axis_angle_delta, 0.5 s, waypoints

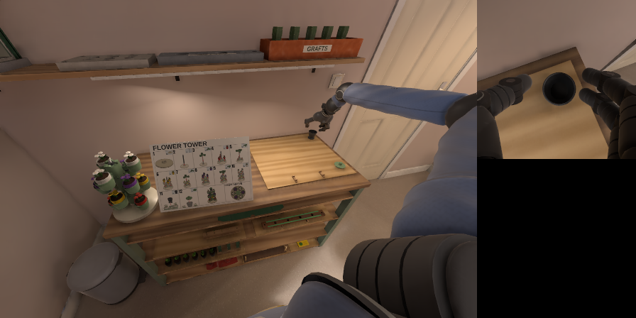R 828 -940 103, 51 -30 -81, -58 -81 -7, 66, tips 0 -45 177, 15 44 178, -15 44 178. Base. Head -25 39. Camera 133 -46 647, 70 -32 -64, -42 -91 0

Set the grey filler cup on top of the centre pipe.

position: 0.1 0.0 -0.9; rotation: 0.28 0.96 0.00 3.1; gripper: 6.2; thumb: 0.0 0.3 0.0; index: 0.0 -0.3 0.0; middle: 0.0 -0.4 0.0
base: 0.0 0.0 0.0
head: 0.1 0.0
